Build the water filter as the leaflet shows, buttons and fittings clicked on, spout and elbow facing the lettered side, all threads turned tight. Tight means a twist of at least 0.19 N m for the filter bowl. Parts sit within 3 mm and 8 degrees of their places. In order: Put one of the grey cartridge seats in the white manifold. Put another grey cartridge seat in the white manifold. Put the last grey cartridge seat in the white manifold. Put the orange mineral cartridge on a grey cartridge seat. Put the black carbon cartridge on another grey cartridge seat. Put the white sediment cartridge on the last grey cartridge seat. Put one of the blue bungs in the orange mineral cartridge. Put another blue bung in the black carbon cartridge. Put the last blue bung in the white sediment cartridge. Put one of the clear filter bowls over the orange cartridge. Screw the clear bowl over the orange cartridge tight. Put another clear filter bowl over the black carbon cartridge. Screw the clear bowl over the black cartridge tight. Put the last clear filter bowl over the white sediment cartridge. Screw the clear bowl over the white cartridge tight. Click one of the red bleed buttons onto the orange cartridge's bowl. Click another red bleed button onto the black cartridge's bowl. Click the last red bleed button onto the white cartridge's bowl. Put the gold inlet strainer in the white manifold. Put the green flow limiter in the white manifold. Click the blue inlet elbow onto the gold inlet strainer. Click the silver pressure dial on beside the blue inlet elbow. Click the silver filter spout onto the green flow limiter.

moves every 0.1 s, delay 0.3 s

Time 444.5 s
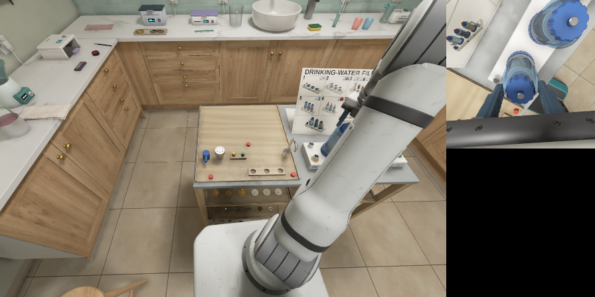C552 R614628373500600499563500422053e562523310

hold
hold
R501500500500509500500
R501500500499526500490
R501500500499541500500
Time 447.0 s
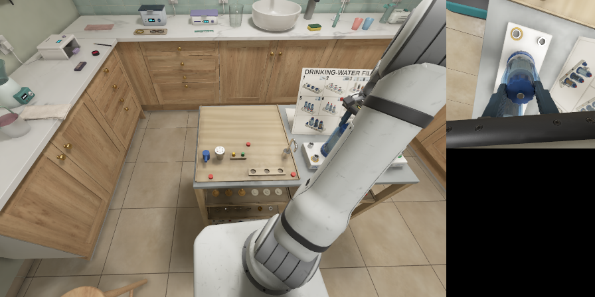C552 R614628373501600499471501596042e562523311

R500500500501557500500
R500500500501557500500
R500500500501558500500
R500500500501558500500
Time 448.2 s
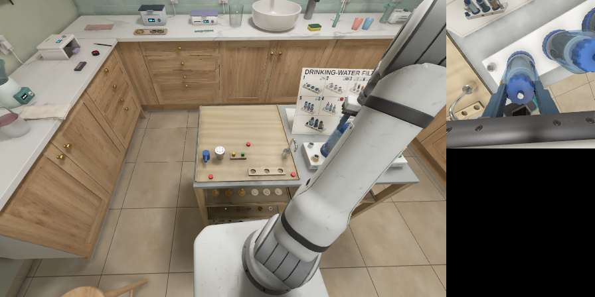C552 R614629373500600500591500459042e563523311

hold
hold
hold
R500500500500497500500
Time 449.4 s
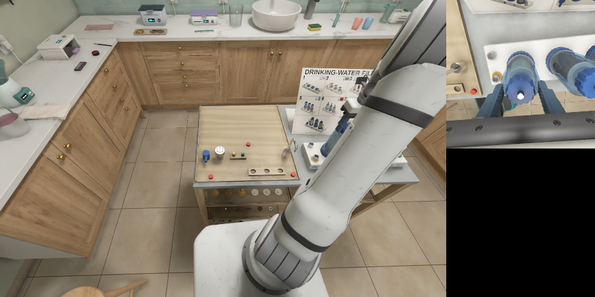C552 R614629373500600500600500502053e563523311

R500500500500442500500
R501500500501442500500
R500499500500442500500
R500500500500442500500
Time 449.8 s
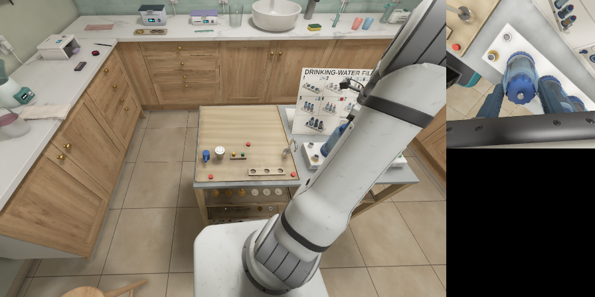C552 R614629373500600500559500580053e563523311

R500500500500442500500
R500500500500443500500
R500500500500443500500
R500500500500443500500
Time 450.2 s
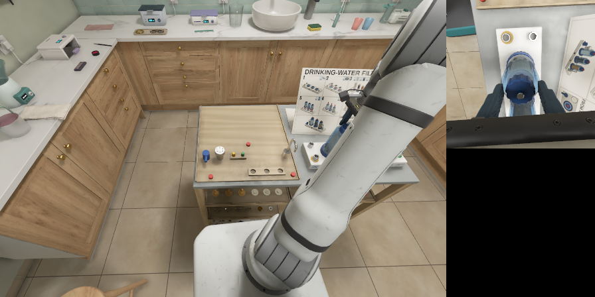C552 R614629373500600500482500598053e563523311

R500500499500447500500
R500499499500454500500
R500499500500465500500
R500500501500476500500
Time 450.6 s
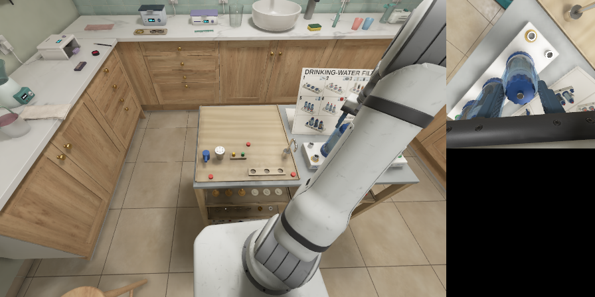C552 R614629373500600500417500556053e563523311

R500500500500487500500
R500500500
hold
hold
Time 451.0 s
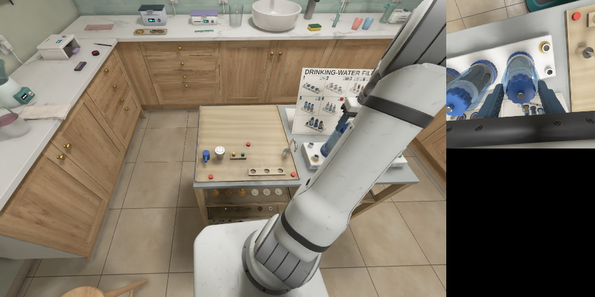C552 R614629373500600500401500510053e563523311

R500500500500500500481
hold
hold
hold
hold
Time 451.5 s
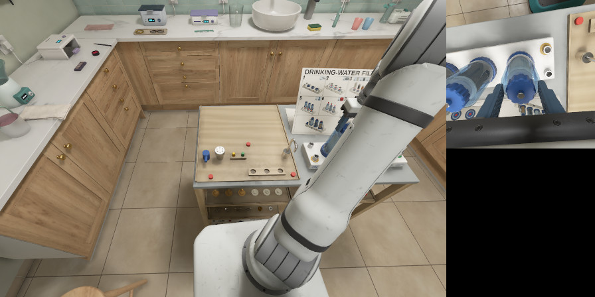C552 R614629373500600500400500503053e563523311

hold
R500500500500509500500
R500500500500525500500
R500500500500541500500
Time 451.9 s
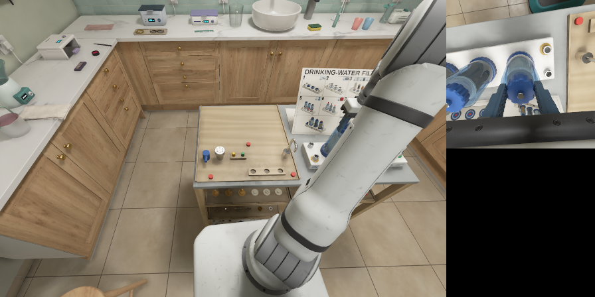C552 R614629373500600500400500503042e563523311

R500500500500552500500
R500500500500556500500
R500500500500558500500
R500500500500558500500
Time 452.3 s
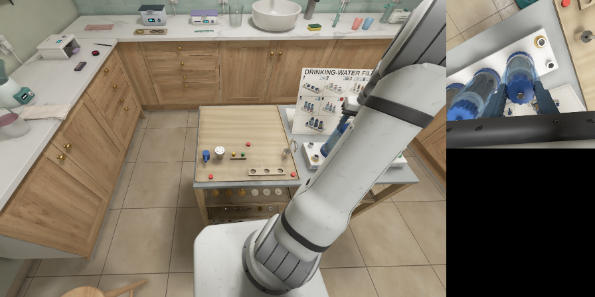C552 R614629373500600500409500541042e563523311

R500500500500558500500
R500500500500558500500
R500500500500558500500
R500500500500555500500
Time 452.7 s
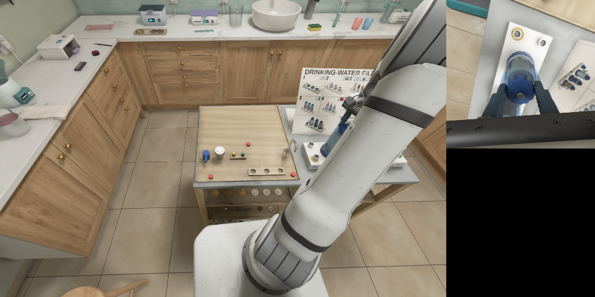C552 R614629373500600500467500594042e563523311

R500500500500549500500
R500500500500540500500
R500500500500528501500
R500500500500521501500
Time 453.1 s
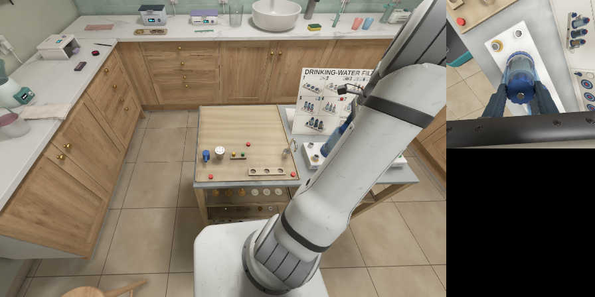C552 R614629373500600500543499590042e563523311

R500500500500518501500
R500500500500517501500
R500500500500517501500
R500500500500517501500
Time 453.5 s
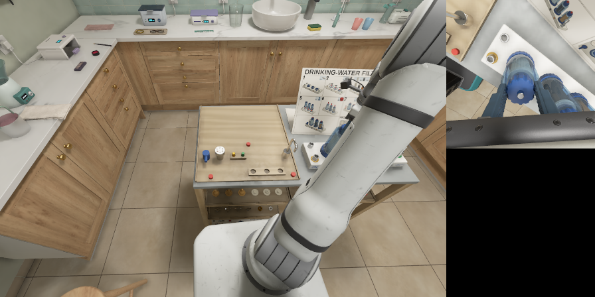C552 R614629373501600500575499567042e563523310

R500500500500517501500
R500500500500514501500
hold
hold
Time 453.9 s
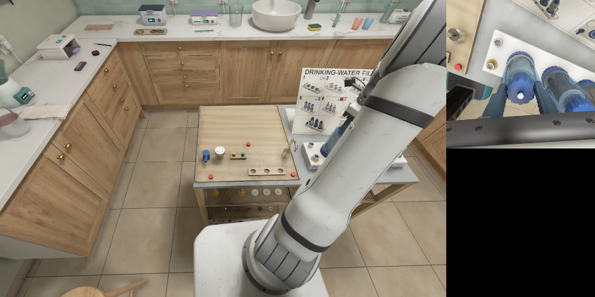C552 R614629373501600500588499547042e563523310

hold
R500500501500504501500
R500500501500508501500
R500500500500510501500
R500500500500509501500
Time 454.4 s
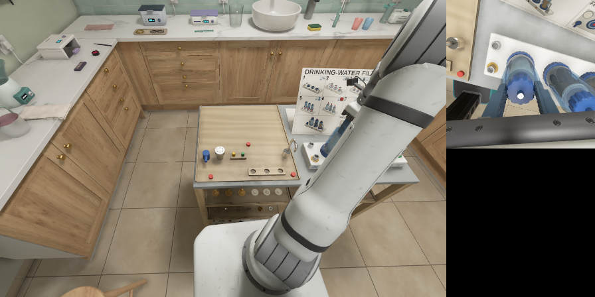C552 R614629373501600500592499539042e563523310

R500500501500506501500
hold
R500500501500502501500
hold
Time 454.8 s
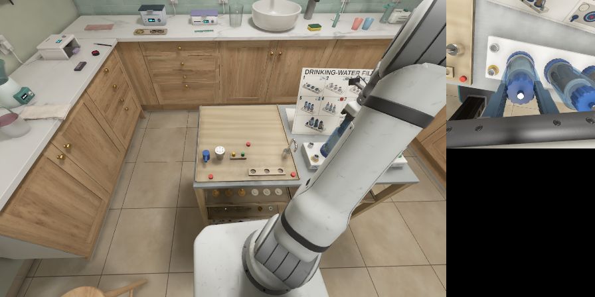C552 R614629373501600500596499529042e563523310

hold
R500500500500501501511
hold
hold
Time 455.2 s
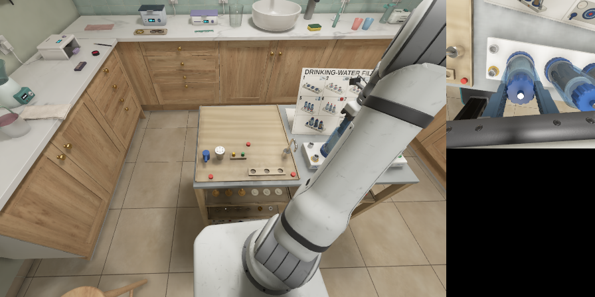C552 R614629373501600500596499527042e563523311

hold
hold
hold
R500489500
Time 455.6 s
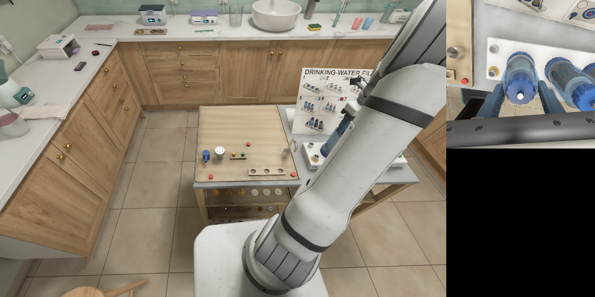C552 R614629373500600500597500526053e563523311

R499479501500499500482
R491470502500497500500
R480471503500494500500
R464480507500490500500
R452494509500486500500
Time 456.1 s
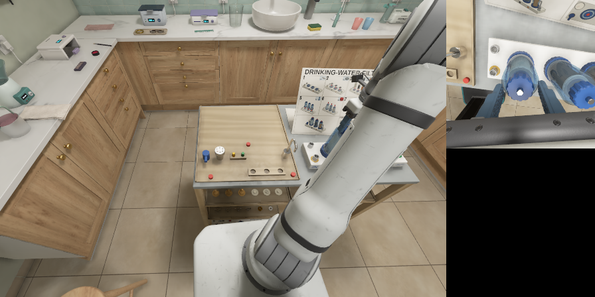C552 R614625373500600500596500526053e562523309

R448506511500484500500
R449514510500485500500
R452521509500485500500
R453528509500485500500
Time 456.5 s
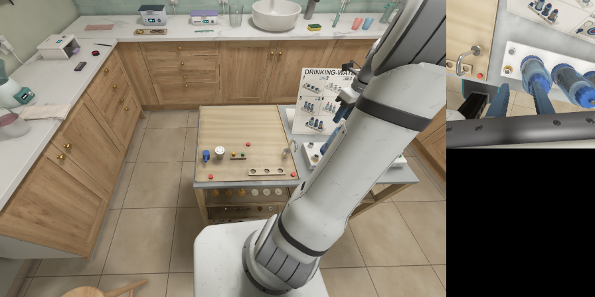C552 R601617376500600500592500539035e554519306

R453531509500485501500
R453532509500485501500
R454532509500486501500
R454532509500486500500
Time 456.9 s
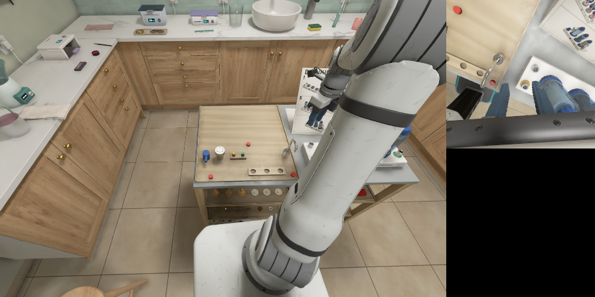C552 R581625380501600500582499557035e547518307

R453532510500486500500
R453531510500485500500
R453532509500485501500
R454532509501486501500
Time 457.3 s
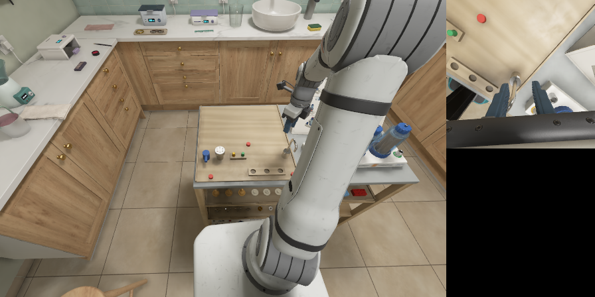C552 R565637383500600500570500571035e543520314

R455530509501487501500
R459528508501487501500
R467522506500490500500
R477515504500493500500
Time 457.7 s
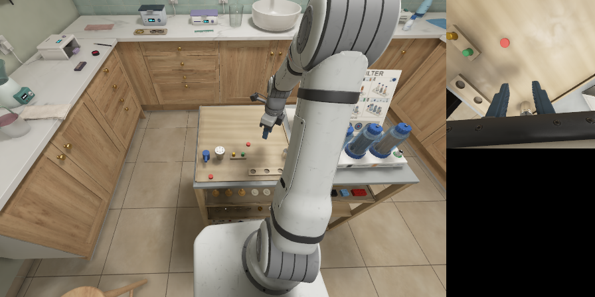C552 R543651387501600500552500585035e536525324

R488507503
hold
hold
hold
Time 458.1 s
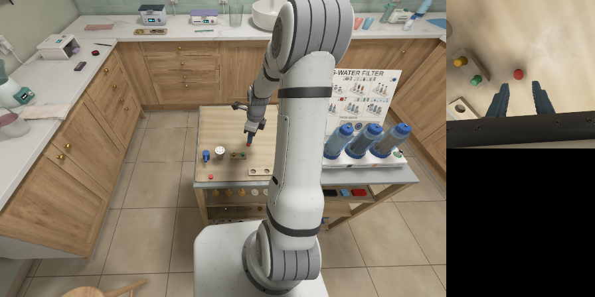C552 R530661390501600500539500592035e530530331

hold
R500510499
R499519498
R499524498
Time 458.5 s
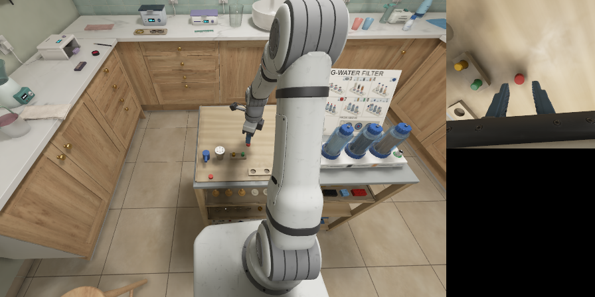C552 R529661391500600500538500592035e530530332

R500520500
R500513500
hold
hold
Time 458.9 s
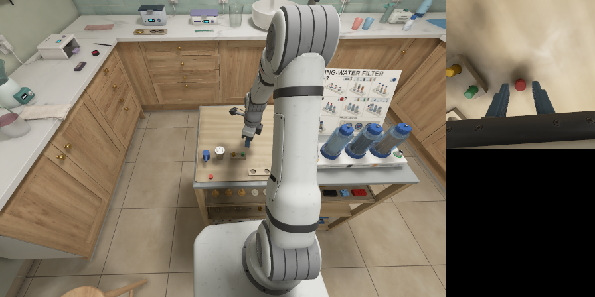C552 R528667390500600500538500592035e529533335

R500499499500500500475
hold
hold
hold
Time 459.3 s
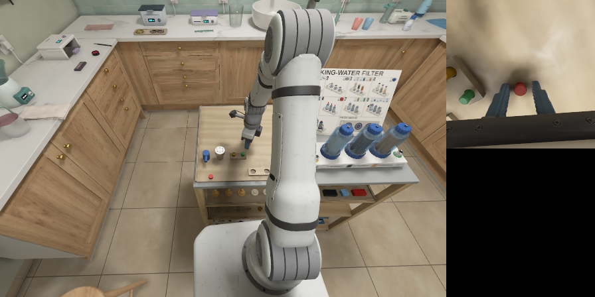C552 R528671390500600500538500592035e529535338

hold
hold
hold
hold
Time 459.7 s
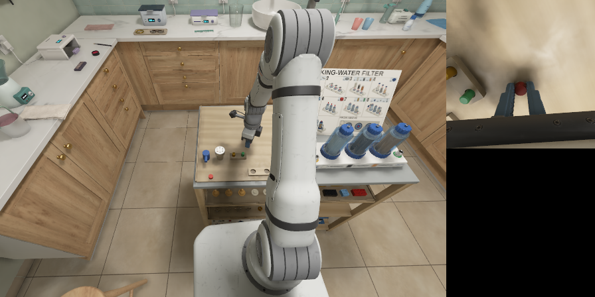C552 R528671390500600500538500592018e529535338

R502490500
R507480499
R520472498
R534470496
R543467496
R545465495
R545465495
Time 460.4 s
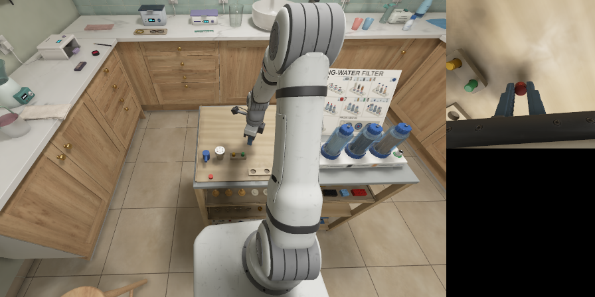C552 R532664390500600500538500592018e531531333

R546465495500499500500
R546465495
R546465495
R546465495
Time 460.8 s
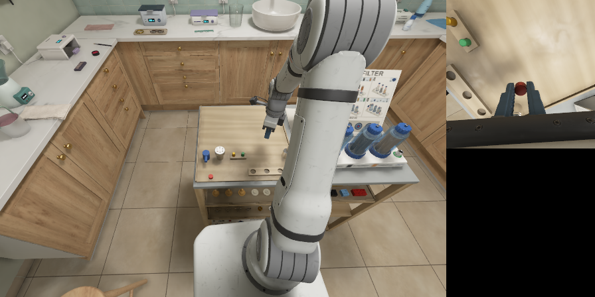C552 R549650388500600500538500592018e539525324

R546466495
R546466495
R547468495
R549471495
